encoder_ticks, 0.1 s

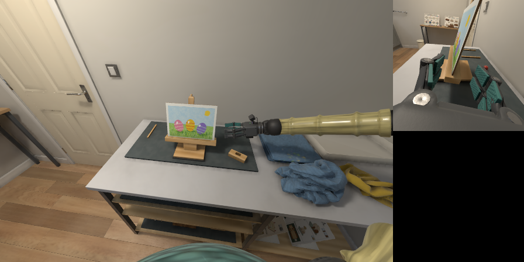R joints 148 65 11 116 29 -36 69, 678 -286 978, 36 90 -24, 89 -41 -19, 69. Torso joints 547. Base. Camera 136 -16 1409, 79 -14 -60, -17 -98 0
3728,2788,2175,3367,2375,1636,2838,69,547,0,0,2048

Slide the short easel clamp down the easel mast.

3796,2734,2088,3396,2345,1700,2879,69,547,0,0,2048
